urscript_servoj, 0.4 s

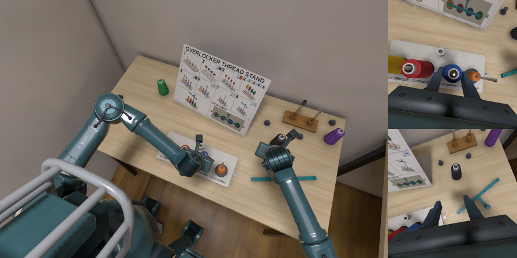R joints 93 63 -85 108 -106 77 46, 528 -301 212, 46 0 -89, 0 -100 0, 53. L joints 101 -1 -110 102 -111 75 108, 429 -73 114, 47 0 -88, 1 -100 0, 42. Torso joints 375. Base. Camera 181 -207 963, 37 24 -90, 46 -88 -5
servoj([1.6217, 1.1059, -1.4823, 1.8873, -1.8525, 1.3517, 0.8078]) # right
rq_move(133) # right
servoj([1.7684, -0.0107, -1.9134, 1.7748, -1.9368, 1.3164, 1.8923]) # left
rq_move(157) # left
set_torso([0.375])
set_base([0.000, 0.000, 0.0000])

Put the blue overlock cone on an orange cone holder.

servoj([1.7564, -0.0141, -1.9228, 1.7701, -1.9496, 1.3107, 1.8973]) # left
rq_move(130) # left
